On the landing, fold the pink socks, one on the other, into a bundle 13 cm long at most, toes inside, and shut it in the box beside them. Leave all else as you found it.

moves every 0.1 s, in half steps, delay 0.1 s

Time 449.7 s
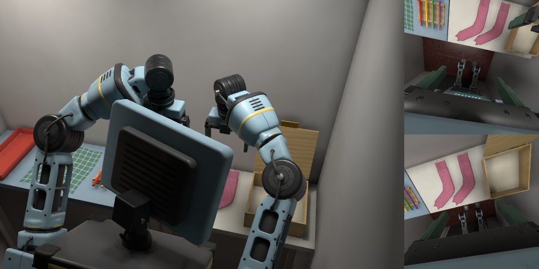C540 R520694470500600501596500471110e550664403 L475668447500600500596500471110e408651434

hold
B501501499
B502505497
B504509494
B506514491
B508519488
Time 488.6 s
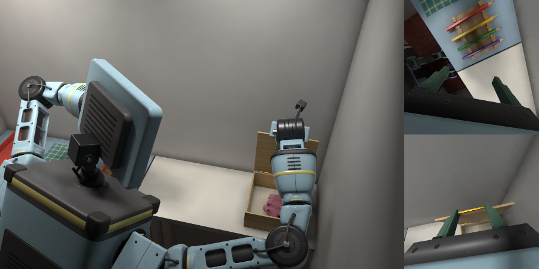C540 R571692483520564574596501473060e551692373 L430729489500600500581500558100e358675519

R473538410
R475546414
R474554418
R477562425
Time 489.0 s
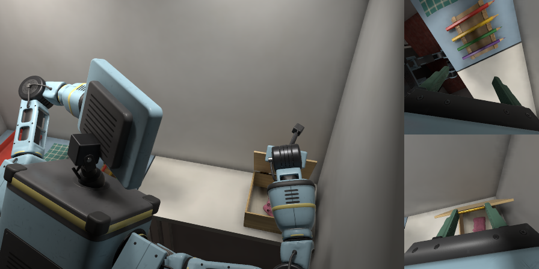C540 R566700463520564574596501473060e549700353 L430729489500600500581500558100e358675519

R479570429
R481578436
R482582444499500502500
R485588454
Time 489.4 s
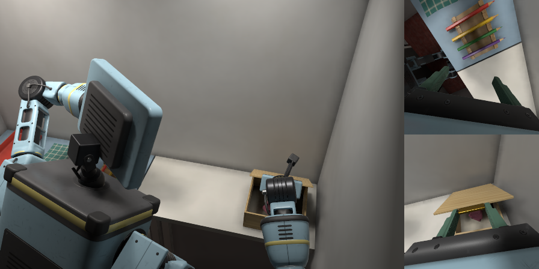C540 R561714447520564574596501473060e543710336 L430729489500600500581500558100e358675519

R487592460
R490590470
R494582478
R495562486
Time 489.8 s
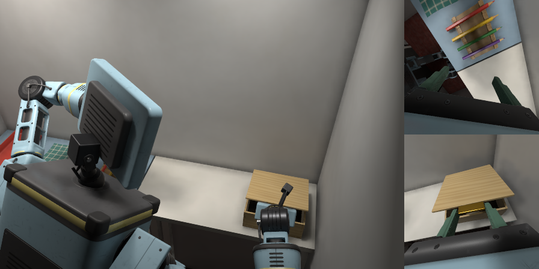C540 R559733438520564574596501473060e535715324 L430729489500600500581500558100e358675519

R497544490
R498528496e495506496
R500518497e498506499
R498510499e498506499
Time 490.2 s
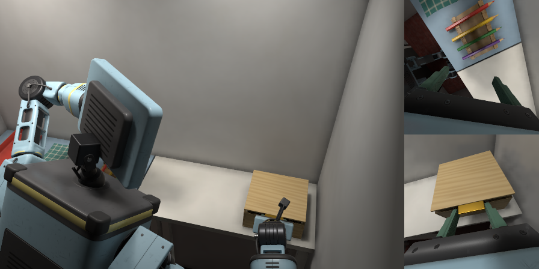C540 R558744437520564574596501473060e532716321 L430729490500600500581500558100e358675519

R500508497
R500506497
R501508498
R500506500
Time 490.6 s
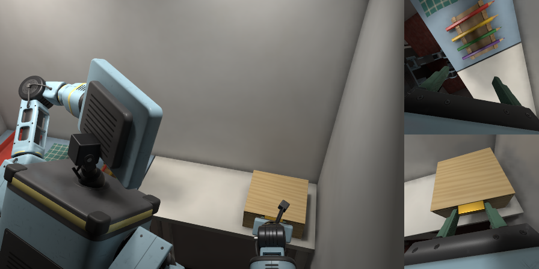C540 R558746436520564574596501473060e532717320 L430729490500600500581500558100e358675519

R500506500499500502525
hold
R500506500
hold
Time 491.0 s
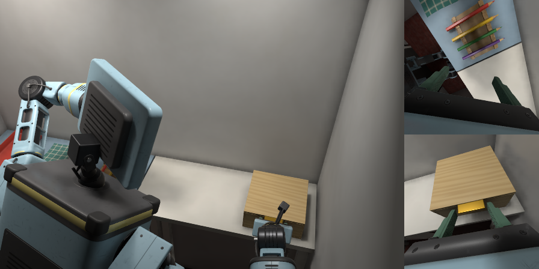C540 R558747436520565574596501473084e532717320 L430729489500600500581500558100e358675519

R500496497500500500511
R497480490
R493460482499500502508
R486446485489500502500
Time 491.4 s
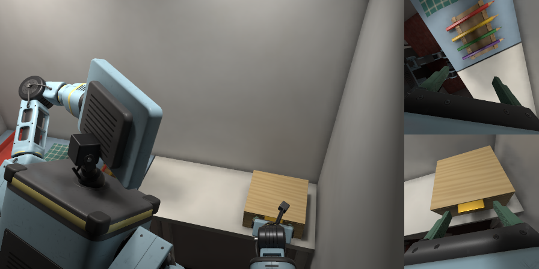C540 R558746435520565574596502473096e531717320 L430729489500600500581500558100e358675519

R478440493479498504504
R473444502474498505500
R474452505474498505500
R479462504478498506500
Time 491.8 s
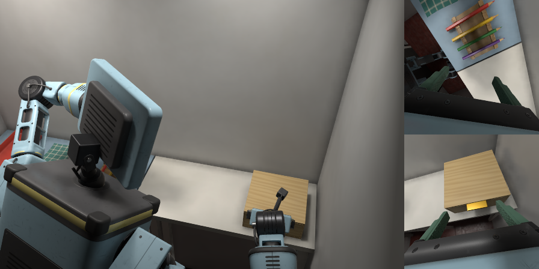C540 R553734433517574565596501473108e535715324 L430729489500600500581500558100e358675519

R485470504482500504500
R493484502
R496494502497500500500
hold
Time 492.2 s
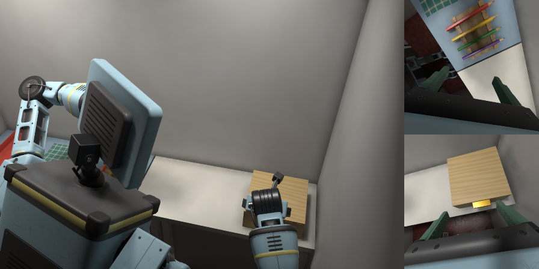C540 R550727434515582556596500474108e541711332 L430729489500600500581500558100e358675519

R500500500
hold
hold
hold
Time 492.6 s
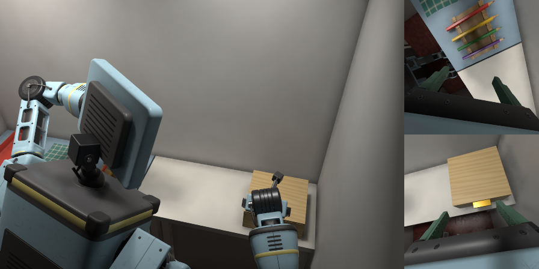C540 R550727434515582555596500474108e541711332 L430729489500600500581500558100e358675519

hold
hold
hold
hold
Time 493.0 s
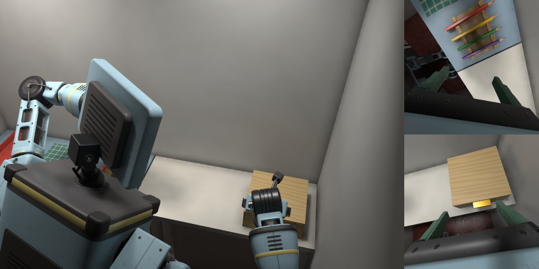C540 R550727434515582555596500474108e541711332 L430729489500600500581500558100e358675519

done
